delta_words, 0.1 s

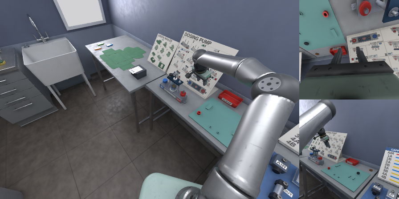R 348 514 632, 39 90 21, -48 0 88, 44. Base. Camera 729, 0 74 67, 100 0 0

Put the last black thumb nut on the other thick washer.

R right 40 down 15 near 33 tipnear 1 cw 1 tipleft 2 B500500500
